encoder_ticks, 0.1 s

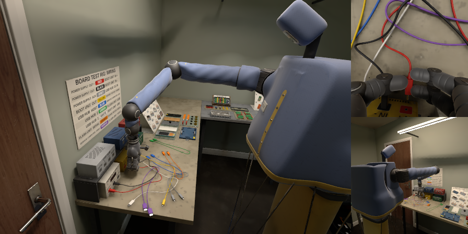R joints 93 23 -115 91 -70 1 71, 786 -109 36, -2 -7 -100, 5 100 -7, 3, tips 0 -14 159, 15 10 160, -15 13 160. Torso joints 794. Base. Camera 532 771 739, 4 -92 -38, -100 -6 5
3104,2311,738,3087,1250,2063,2856,3,0,-14,159,15,10,160,-15,13,160,794,0,0,2048

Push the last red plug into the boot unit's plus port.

3100,2306,740,3062,1252,2067,2848,0,0,3,147,15,-4,151,-15,-1,152,794,0,0,2048
